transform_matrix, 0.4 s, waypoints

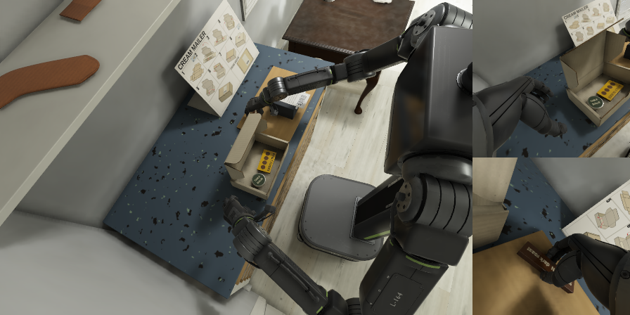R 546 -170 825, 0 0 -100, 98 18 0, 20, tips 13 22 104, 21 55 105, 5 55 105, -8 34 49, -18 33 44. L 442 256 1002, -10 -33 -94, -95 30 0, 56, tips 12 -6 105, 18 -74 105, 3 -74 105, -10 -74 102, -24 -76 91. Base. Camera 313 391 1759, 25 -34 -91, -94 -31 -14
right matrix: -0.182 0.983 -0.002 0.546 0.983 0.182 0.001 -0.170 0.002 -0.002 -1.000 0.825; gripper: 0.020; thumb: 0.013 0.022 0.104; index: 0.021 0.055 0.105; middle: 0.005 0.055 0.105; ring: -0.008 0.034 0.049; little: -0.018 0.033 0.044
left matrix: -0.281 -0.954 -0.104 0.442 -0.894 0.300 -0.332 0.256 0.348 0.000 -0.938 1.002; gripper: 0.056; thumb: 0.012 -0.006 0.105; index: 0.018 -0.074 0.105; middle: 0.003 -0.074 0.105; ring: -0.010 -0.074 0.102; little: -0.024 -0.076 0.091
base: 0.000 0.000 0.000

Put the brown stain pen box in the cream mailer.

right matrix: -0.182 0.983 -0.002 0.546 0.983 0.182 0.001 -0.171 0.002 -0.002 -1.000 0.861; gripper: 0.005; thumb: 0.015 0.045 0.097; index: 0.019 0.043 0.101; middle: 0.004 0.044 0.100; ring: -0.008 0.035 0.048; little: -0.018 0.034 0.044
left matrix: -0.281 -0.954 -0.104 0.442 -0.895 0.300 -0.331 0.256 0.347 0.000 -0.938 1.002; thumb: 0.012 -0.005 0.105; little: -0.024 -0.076 0.092
